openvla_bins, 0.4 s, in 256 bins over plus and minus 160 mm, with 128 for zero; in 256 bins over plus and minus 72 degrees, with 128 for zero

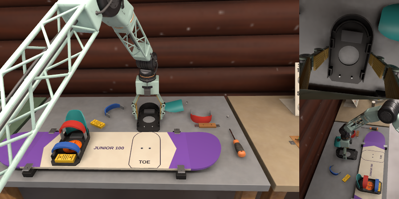R -4 95 1207, 3 86 52, 100 -1 -4, 127. Camera 717, -3 -86 -51

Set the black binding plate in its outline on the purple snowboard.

128 127 128 128 128 128 164
